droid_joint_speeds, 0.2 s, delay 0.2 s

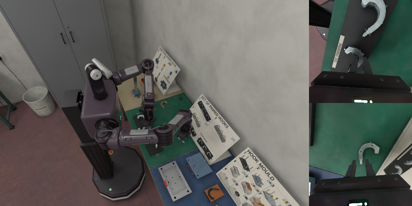R joints 98 13 -121 71 -65 16 -161, 565 -93 40, 0 -1 -100, 76 65 0, 26. L joints 98 20 -114 121 -68 -5 130, 331 49 37, 1 0 -100, 85 53 1, 14. Torso joints 701. Base. Camera 248 -741 1207, 10 66 -74, 99 -16 0

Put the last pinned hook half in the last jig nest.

[0.00, 0.00, 0.00, 0.01, 0.00, 0.00, 0.00, 0.76, 0.02, 0.02, 0.02, 0.02, -0.02, 0.02, 0.00, 1.00, -0.001, 0.000, 0.000, 0.00]
